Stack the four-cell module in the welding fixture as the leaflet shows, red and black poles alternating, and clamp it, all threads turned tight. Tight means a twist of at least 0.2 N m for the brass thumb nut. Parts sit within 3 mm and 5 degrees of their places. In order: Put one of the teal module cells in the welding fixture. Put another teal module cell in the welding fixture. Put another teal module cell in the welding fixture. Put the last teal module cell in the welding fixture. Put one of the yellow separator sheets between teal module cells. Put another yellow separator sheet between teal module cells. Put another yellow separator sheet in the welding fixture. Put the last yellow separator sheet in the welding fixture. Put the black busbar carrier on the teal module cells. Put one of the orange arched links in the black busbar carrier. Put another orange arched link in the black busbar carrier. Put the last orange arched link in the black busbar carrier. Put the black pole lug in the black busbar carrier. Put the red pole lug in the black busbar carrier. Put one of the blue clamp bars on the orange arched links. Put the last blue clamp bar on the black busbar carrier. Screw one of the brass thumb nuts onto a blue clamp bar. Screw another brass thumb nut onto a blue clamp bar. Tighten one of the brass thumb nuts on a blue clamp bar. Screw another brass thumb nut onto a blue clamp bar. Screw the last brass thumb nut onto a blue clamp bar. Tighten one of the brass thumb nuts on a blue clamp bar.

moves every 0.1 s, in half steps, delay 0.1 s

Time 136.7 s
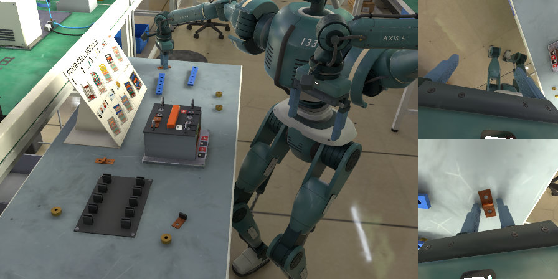C535 R463706691500600500463500593028e528627663 L568626450500600499436500577110e642569443

hold
hold
hold
R500484500
R500462500
R501440493500498500500
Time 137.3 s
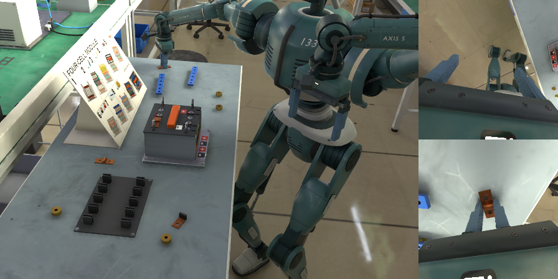C535 R463705691500600500463500593021e529627663 L568626450500600499436500577110e642569443

R501426483500496500500
R504428454500490500500e533476507
R505440419500482500500e536480507
R505454395500478500500e533484504
R507464383498474499500e522486502
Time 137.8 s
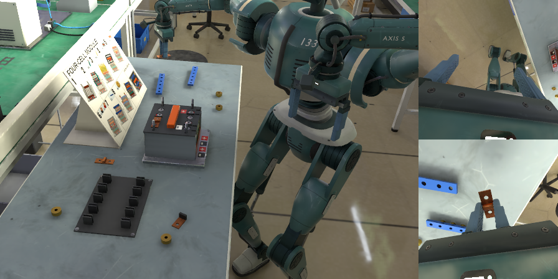C535 R464690684499600500458499591021e536620665 L568626450500600499436501577110e642569443

R508468379498474499500e514486502
R507470376498474499500e504490501
R507470376498474499500e494494501
R506472375498472499500e482496500
R506472375498472499500e470498498
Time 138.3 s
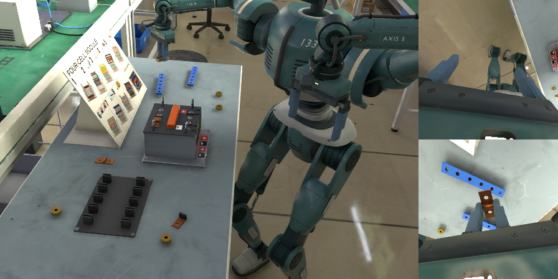C535 R466679650499600500436499577021e539617665 L568626450500600499436500577110e642569443

R504472376498472499500e457500498
R506470377497474500500e448500493
R506470377498474499500e437502491
R507470376498474499500
R507470376498472499500
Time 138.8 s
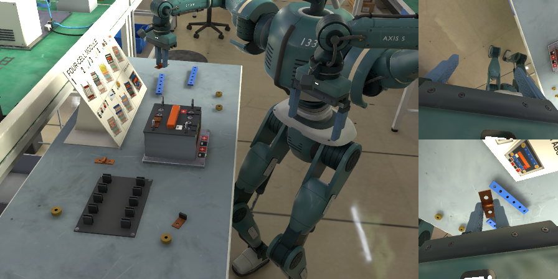C535 R468671618500600500419500559021e527616663 L568626450500600499436500577110e642569443

R508470379500474500500
R506470377499474502500
R506470377497474500500
R507470376498474499500
R507470376498472499500
